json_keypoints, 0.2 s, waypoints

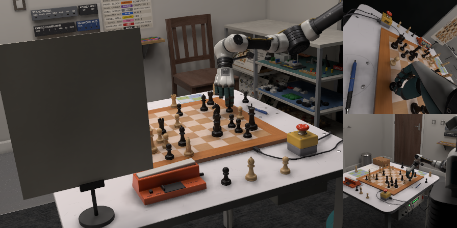R 482 -489 55, 0 0 -100, 74 67 0, 11, tips 15 32 125, 24 57 126, 7 59 126, -10 41 66, -21 39 59. Base. Camera 1660 635 591, -58 -74 -33, -77 63 -7
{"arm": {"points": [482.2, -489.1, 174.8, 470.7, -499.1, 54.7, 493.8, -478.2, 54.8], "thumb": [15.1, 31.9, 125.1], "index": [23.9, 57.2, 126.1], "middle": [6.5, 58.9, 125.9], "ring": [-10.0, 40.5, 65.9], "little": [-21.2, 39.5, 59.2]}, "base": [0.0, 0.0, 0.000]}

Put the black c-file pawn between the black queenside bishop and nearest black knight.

{"arm": {"points": [483.4, -488.7, 192.3, 474.9, -495.1, 72.4, 489.7, -481.7, 72.3], "thumb": [16.2, 41.9, 122.0], "index": [22.9, 51.2, 124.1], "middle": [5.7, 54.0, 123.0], "ring": [-10.0, 40.5, 60.6], "little": [-20.4, 40.6, 54.9]}}
